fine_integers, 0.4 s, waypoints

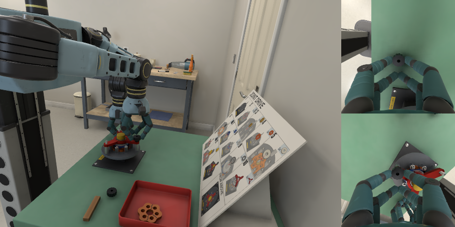R 410 -18 97, 0 0 -100, -81 -59 0, 20, tips 19 -19 130, 19 17 130, -19 6 127, -19 -6 126. L 292 101 17, 0 0 -100, 98 22 0, 20, tips 19 19 131, 19 -17 131, -19 -6 128, -19 7 128. Base. Camera 647 -584 403, -20 92 -34, 97 24 9
41022,-1820,9746,-27979,14269,19,2011,1858,-1895,12991,1857,1736,13033,-1857,624,12660,-1857,-644,12644,29155,10138,1707,-19618,-24526,15,2001,1860,1890,13127,1857,-1731,13104,-1857,-634,12764,-1857,684,12774,0,0,0

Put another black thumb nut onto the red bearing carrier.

41513,-1565,9845,-25405,18458,30,562,1858,-1495,12991,1857,1148,12844,-1857,924,12860,-1857,-944,12844,29114,10169,1712,-19628,-24524,26,520,1860,961,12860,1857,-169,12519,-1857,-310,12607,-1857,292,12593,48,-16,0
